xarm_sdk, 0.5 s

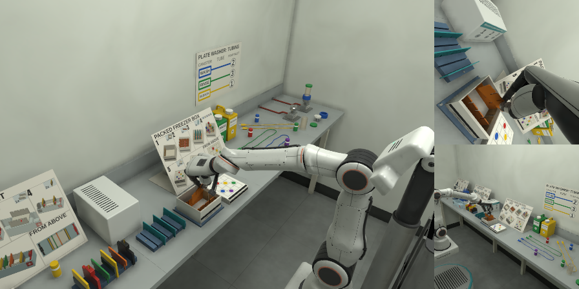R 645 -18 125, 19 -40 -90, 97 21 11, 0, tips 21 55 177, 23 74 179, 9 64 89, -14 61 79, -31 60 72. Base. Camera -37 800 945, 51 -69 -50, -79 -62 4
arm.set_servo_cartesian([645.2, -18.2, 125.1, 172.9, 25.4, 98.9])
arm.set_gripper_position(0)
arm.move_thumb(21.3, 55.4, 176.6)
arm.move_index(23.3, 74.5, 178.7)
arm.move_middle(9.1, 63.8, 88.8)
arm.move_ring(-14.0, 61.3, 79.5)
arm.move_little(-31.1, 59.7, 72.1)
base.move(0.0, 0.0, 0.0)

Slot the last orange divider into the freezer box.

arm.set_servo_cartesian([643.9, -19.2, 106.0, 174.2, 25.6, 91.7])
arm.move_thumb(23.0, 66.0, 173.6)
arm.move_index(25.4, 64.9, 175.1)
arm.move_middle(9.0, 63.8, 88.7)
arm.move_ring(-14.2, 61.7, 79.2)
arm.move_little(-30.5, 59.7, 72.1)
